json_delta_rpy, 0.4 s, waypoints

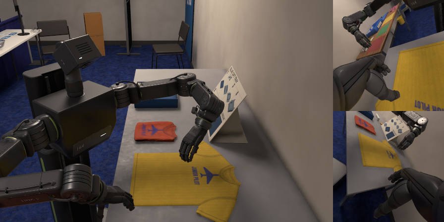R 468 -211 162, 0 -1 -100, 16 99 -1, 78, tips 12 -6 105, 17 85 105, 4 85 105, -11 85 103, -23 84 88. L 485 161 162, 0 0 -100, 16 99 0, 50, tips 13 -8 105, 17 -71 105, 4 -71 105, -11 -71 102, -23 -73 92. Base. Camera 956 -600 808, -54 70 -46, 79 61 1

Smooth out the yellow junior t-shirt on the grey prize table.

{"right": {"position": {"x": -18.0, "y": 27.4, "z": -6.4}, "rotation": {"roll": 0.0, "pitch": 0.0, "yaw": 3.5}, "grip": 0.85, "thumb": {"thumb_x": 0.0, "thumb_y": 6.0, "thumb_z": 0.0}, "index": {"index_x": 0.0, "index_y": -7.0, "index_z": 0.0}, "middle": {"middle_x": 0.0, "middle_y": -8.0, "middle_z": 0.0}, "ring": {"ring_x": 0.0, "ring_y": -6.0, "ring_z": 0.0}, "little": {"little_x": 0.0, "little_y": -6.0, "little_z": 3.0}}, "left": {"position": {"x": 1.5, "y": 18.0, "z": -7.4}, "rotation": {"roll": 0.0, "pitch": 0.0, "yaw": 4.5}, "grip": 0.65, "thumb": {"thumb_x": 0.0, "thumb_y": 1.0, "thumb_z": 0.0}, "index": {"index_x": 0.0, "index_y": -0.4, "index_z": 0.0}, "middle": {"middle_x": -0.5, "middle_y": -0.4, "middle_z": -0.1}, "ring": {"ring_x": 0.0, "ring_y": -1.0, "ring_z": 0.0}, "little": {"little_x": 0.0, "little_y": -0.3, "little_z": 0.0}}, "base": {"forward": 0.2, "left": -0.2, "turn_left": 0.0}}
